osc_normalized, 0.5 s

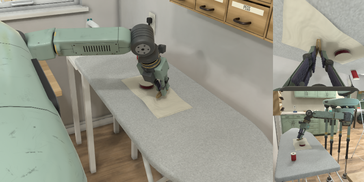R 452 -641 926, 25 -45 -86, 84 55 -4, 14. Camera -326 -158 1429, 78 -39 -49, -44 -90 1

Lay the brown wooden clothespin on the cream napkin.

[0.012, 0.010, -0.085, -0.007, 0.002, 0.001, 0.52]
